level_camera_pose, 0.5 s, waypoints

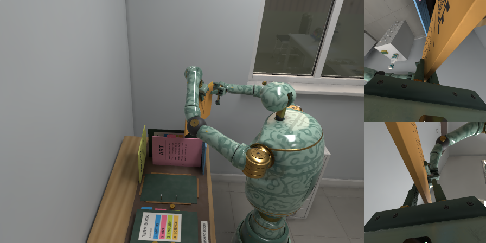R 180 738 1547, -51 -26 -82, 85 0 -53, 34. L 130 743 1467, 26 87 43, -84 -1 54, 7. Base. Camera 1193, 2 52 85, 100 -3 0
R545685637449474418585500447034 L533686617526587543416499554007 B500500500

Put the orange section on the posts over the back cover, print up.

R544684635448474419584500446000 L533685617526587543416499554000
